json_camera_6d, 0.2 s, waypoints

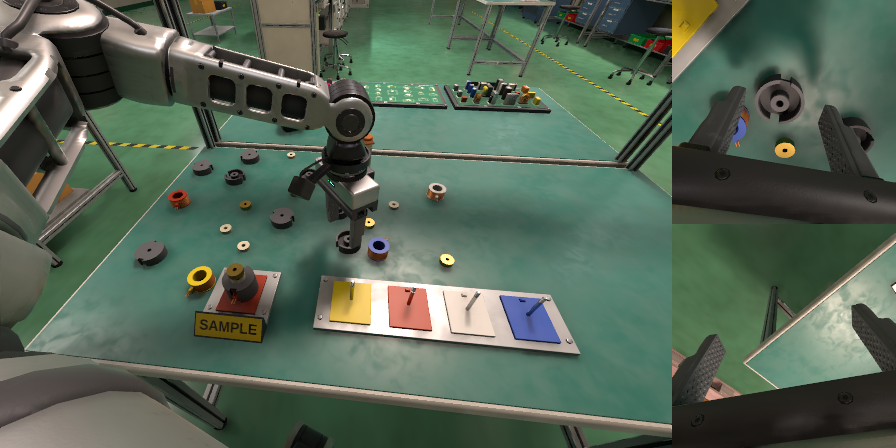R 469 128 42, -1 71 71, -82 -41 41, 110. L 14 6 492, 0 71 71, -52 -61 60, 64. Base. Head 24 45. Camera 402, 0 -71 -70
{"right": {"position": [0.469, 0.128, 0.042], "rotation": [-0.579, 0.573, -0.580, -0.816, -0.411, 0.407], "gripper": 0.110}, "left": {"position": [0.014, 0.006, 0.492], "rotation": [-0.856, 0.363, -0.369, -0.517, -0.605, 0.605], "gripper": 0.064}, "base": [0.000, 0.000, 0.000], "head": [0.417, 0.779]}

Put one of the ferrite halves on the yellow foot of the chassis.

{"right": {"position": [0.469, 0.128, 0.042], "rotation": [-0.578, 0.573, -0.580, -0.816, -0.411, 0.407], "gripper": 0.110}, "left": {"position": [0.024, 0.012, 0.505], "rotation": [-0.870, 0.346, -0.352, -0.494, -0.615, 0.615], "gripper": 0.064}, "base": [0.000, 0.000, 0.000], "head": [0.415, 0.778]}
